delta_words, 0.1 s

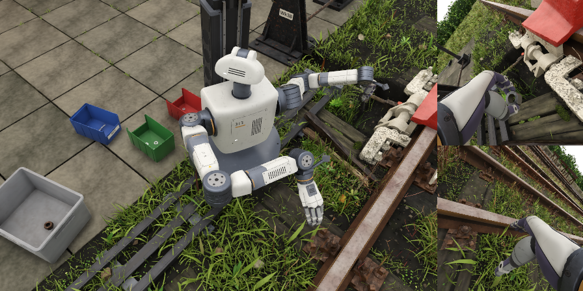R 339 1186 660, 0 100 0, 39 0 -92, 96, tips 15 -12 123, 21 106 124, 4 106 125, -13 107 122, -28 104 102. L 760 1257 1361, 0 100 0, -67 0 -75, 31, tips 16 -24 124, 25 -69 125, 6 -69 125, -10 -43 56, -22 -41 51. Base. Camera 1560, -1 77 63, 100 1 0

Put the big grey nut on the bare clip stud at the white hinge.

R right 0 tipaway 0 L up 1 tipaway 0 close 15t504457480i496525491m499521491r500501500l500500500 B481540439
